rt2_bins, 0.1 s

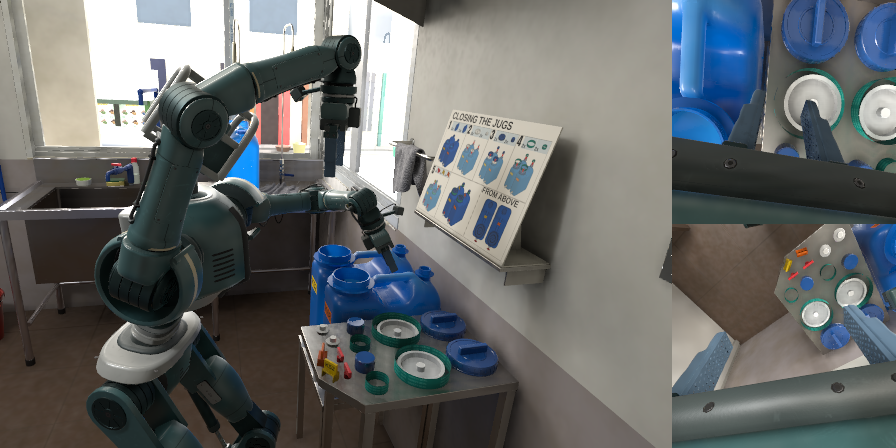R 352 -24 1316, 0 0 -100, 0 100 0, 110. L 490 274 988, 44 14 -88, 29 -96 -1, 36. Base. Camera 467 -880 1482, -12 94 -32, 99 14 6

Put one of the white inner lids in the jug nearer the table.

0 128 128 128 128 128 128 0 133 115 110 124 140 124 171 128 128 128
